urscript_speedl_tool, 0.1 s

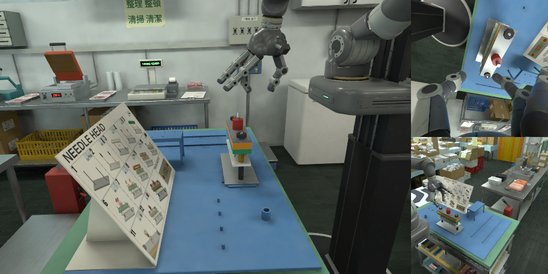R 172 148 846, -9 98 20, -96 -3 -27, 58, tips 0 -41 176, 30 125 157, 0 40 178, -30 124 157. Base. Camera 458, -1 35 94, 100 3 0

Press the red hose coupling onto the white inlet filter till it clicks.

halt
